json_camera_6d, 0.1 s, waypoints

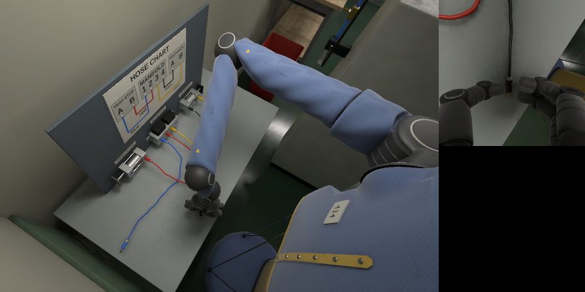R -70 278 972, -14 50 86, 98 19 5, 22, tips 0 -23 159, 15 21 160, -15 21 160. Base. Camera 1011, 15 -49 -86
{"arm": {"position": [-0.070, 0.278, 0.972], "rotation": [0.139, -0.846, 0.515, 0.981, 0.190, 0.048], "gripper": 0.022, "thumb": [0.000, -0.023, 0.159], "index": [0.015, 0.021, 0.160], "middle": [-0.015, 0.021, 0.160]}, "base": [0.000, 0.000, 0.000]}

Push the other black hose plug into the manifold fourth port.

{"arm": {"position": [-0.076, 0.279, 0.979], "rotation": [0.142, -0.844, 0.517, 0.980, 0.194, 0.049], "gripper": 0.022, "thumb": [0.000, -0.023, 0.159], "index": [0.015, 0.021, 0.160], "middle": [-0.015, 0.021, 0.160]}, "base": [0.000, 0.000, 0.000]}
